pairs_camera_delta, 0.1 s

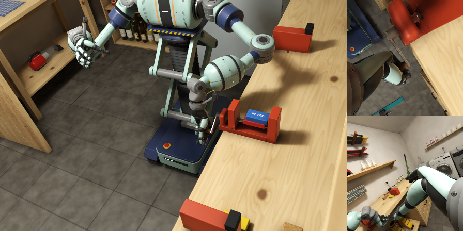R -300 -239 1278, 86 46 -21, -42 43 -80, 96, tips 15 -12 123, 21 106 124, 4 106 125, -13 107 122. L 106 106 1229, -19 96 -20, -45 -26 -86, 0, tips 15 -51 120, 25 -48 125, 5 -38 120, -10 -43 55. Camera 1794, -16 -70 -70

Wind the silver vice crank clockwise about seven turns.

R: position x=+0 y=-2 z=+0 rotation rx=-0.1 ry=+0.0 rz=+0.1 | L: position x=+27 y=-16 z=+44 rotation rx=-0.9 ry=-0.2 rz=+0.3 thumb thumb_x=-1 thumb_y=+7 thumb_z=+2 index index_x=+0 index_y=+1 index_z=+0 middle middle_x=-1 middle_y=-8 middle_z=+5 ring ring_x=+0 ring_y=+0 ring_z=+2
